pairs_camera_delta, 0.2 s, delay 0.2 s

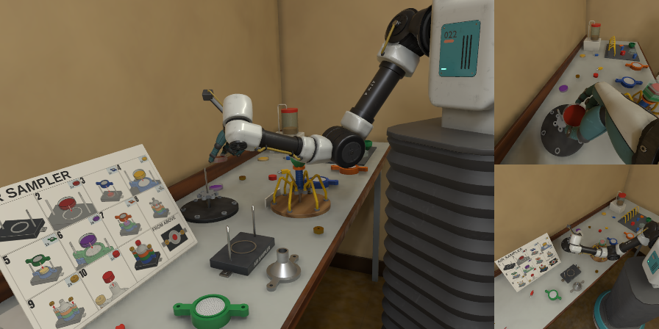R -86 -26 1085, -51 72 47, 45 -25 86, 32, tips 15 15 124, 15 78 125, 6 45 62, -10 43 56, -22 42 51. Base. Camera 461, -7 -96 -28

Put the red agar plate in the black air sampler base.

position x=+0 y=-1 z=+2 rotation rx=+1.4 ry=-0.3 rz=-1.3 grip=-15 thumb thumb_x=+1 thumb_y=+15 thumb_z=-2 index index_x=+1 index_y=-14 index_z=-2 middle middle_x=+0 middle_y=+0 middle_z=+0 ring ring_x=+0 ring_y=+0 ring_z=+0 little little_x=+1 little_y=-1 little_z=+0 | base forward=+0 left=+0 turn_left=+0.0
